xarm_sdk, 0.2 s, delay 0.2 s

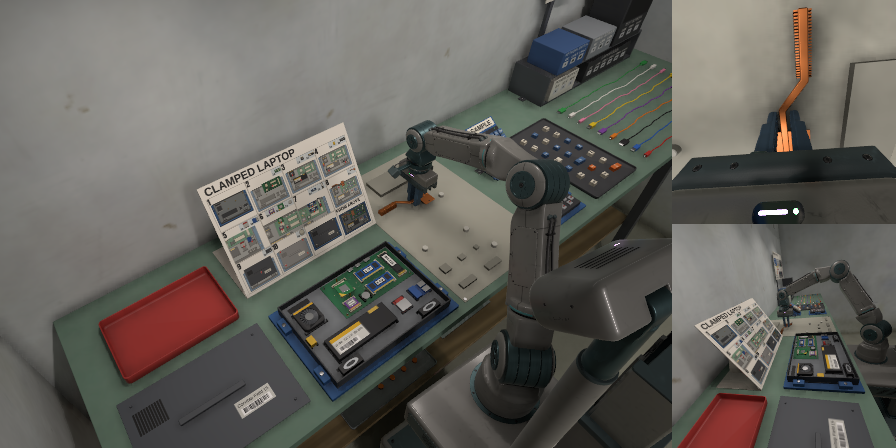R 582 -136 18, 0 1 -100, 100 6 0, 15. Base. Camera -131 597 986, 58 -37 -73, -56 -83 -2
arm.set_servo_cartesian([582.4, -135.9, 18.3, -179.7, -0.4, 93.2])
arm.set_gripper_position(115)
base.move(0.0, 0.0, 0.0)

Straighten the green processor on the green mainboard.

arm.set_servo_cartesian([581.2, -134.7, 39.4, -179.9, -0.1, 92.4])
base.move(0.1, 0.0, 0.0)
